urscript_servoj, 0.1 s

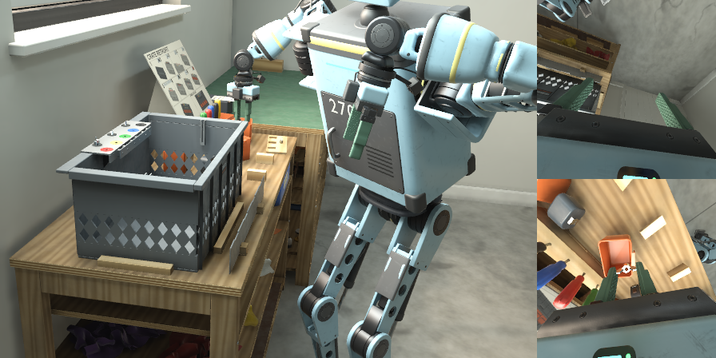R joints 82 140 -107 108 102 -52 -60, -6 -666 164, -1 0 -100, -34 94 0, 33. L joints 142 66 -100 132 -73 86 -152, 367 249 382, 16 -13 -98, 62 78 0, 110. Torso joints 460. Base. Camera 1143 991 703, -57 -74 -36, -80 60 5
servoj([1.4367, 2.4471, -1.8722, 1.8839, 1.7773, -0.9021, -1.0386]) # right
rq_move(179) # right
servoj([2.4800, 1.1448, -1.7403, 2.3007, -1.2657, 1.4933, -2.6583]) # left
rq_move(0) # left
set_torso([0.460])
set_base([0.000, 0.000, 0.0000])

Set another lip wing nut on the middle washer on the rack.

servoj([1.3911, 2.4088, -1.7157, 2.0034, 1.7395, -0.9801, -1.1289]) # right
rq_move(208) # right
servoj([2.4820, 1.1456, -1.7387, 2.3005, -1.2637, 1.4943, -2.6588]) # left
set_base([0.000, 0.000, 0.0001])
